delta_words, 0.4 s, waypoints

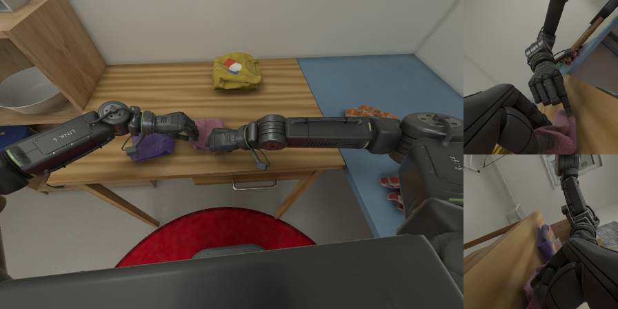R -54 459 311, -34 86 37, -94 -30 -16, 0, tips 18 37 68, 15 40 104, 5 37 63, -9 33 55, -19 32 51. L -114 430 334, 54 83 14, -84 54 -2, 6, tips 10 -25 104, 18 -43 106, 3 -43 108, -11 -40 103, -24 -40 92. Base. Head -6 57. Camera 1264, 0 84 54, 100 0 0

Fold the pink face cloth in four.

R left 1 down 2 away 1t500500500i500501501m500500500r500500500l500500500 L right 0 close 6t505473490i497517492m501512493r501502499l500499500 B500500500 E500499
